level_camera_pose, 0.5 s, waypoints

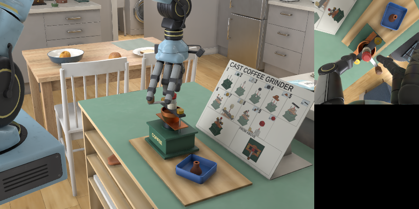R 55 433 1140, 0 100 -1, -39 0 -92, 55, tips 0 -40 176, 30 123 158, 0 39 178, -30 125 157. Camera 1445, 0 39 92, 100 0 0
R514608535500600499461500408055t500500500i500500500m500500500r500500500

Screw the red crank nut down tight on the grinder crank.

R514584535500600499461500408075t500490500i500501499m500510500
